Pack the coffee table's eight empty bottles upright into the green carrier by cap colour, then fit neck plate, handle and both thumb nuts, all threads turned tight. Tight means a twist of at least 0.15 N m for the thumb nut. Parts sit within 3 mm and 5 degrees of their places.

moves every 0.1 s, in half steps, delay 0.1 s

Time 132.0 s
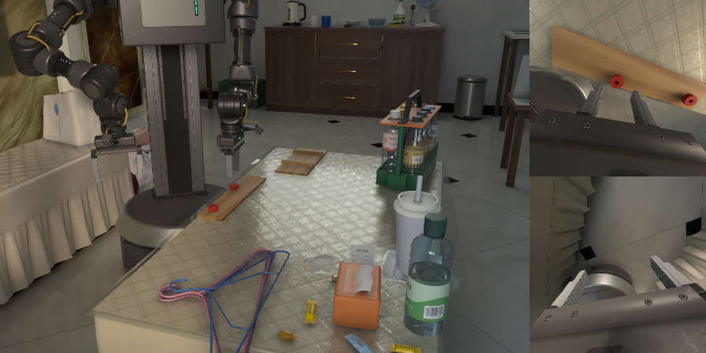C520 R390625592500600500404500471110e335535604 L471632620500600500476500403048e475583697

L499536501
L499546501
L499548501
L500538500
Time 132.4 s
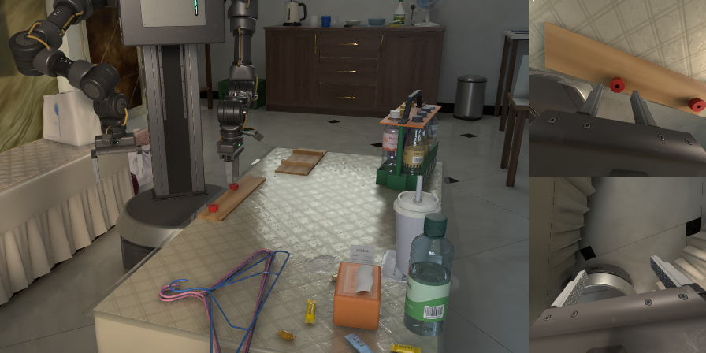C520 R390625592500600500404500471110e335535604 L471638620500600500476500403048e476583698

L500526500
L500512500
L500504500
hold
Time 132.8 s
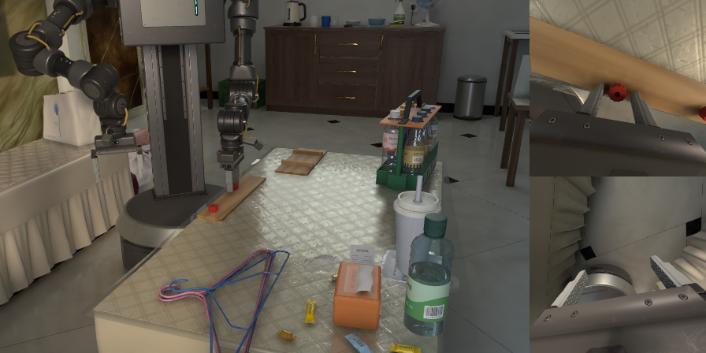C520 R390625592500600500404500471110e335535604 L471645620500600500476500403048e476583698

L500500500500500500473
hold
hold
hold
hold
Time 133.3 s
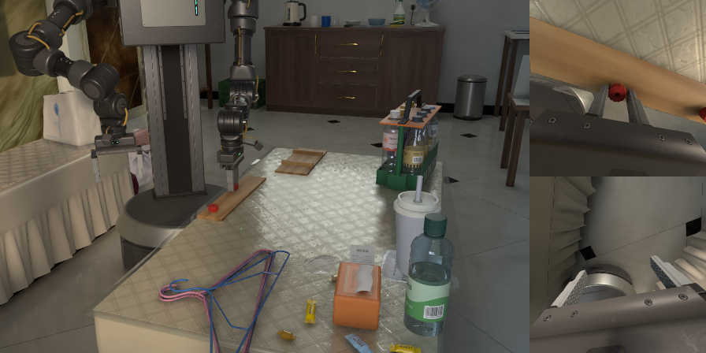C520 R390625592500600500404500471110e335535604 L471645620500600500476500403027e476583698

hold
L500490500
L501472499500498500500
L511462494500488500500
